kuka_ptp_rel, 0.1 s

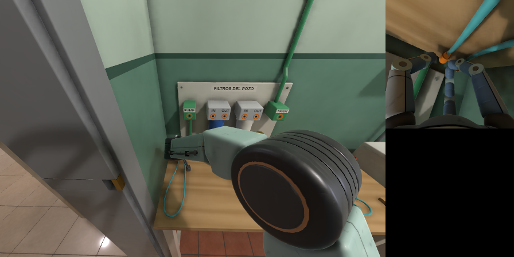R joints -35 23 94 -72 31 1, 616 287 26, 70 0 -72, 3 100 2, 19, tips 0 -36 147, 5 2 144, -9 5 147. Torso joints 21. Base. Camera 111 213 523, 82 3 -57, 4 -100 0

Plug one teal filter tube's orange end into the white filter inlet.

PTP_REL {A1 0.06, A2 0.30, A3 -0.01, A4 -0.44, A5 -0.13, A6 0.49}
GRIP(17.7)
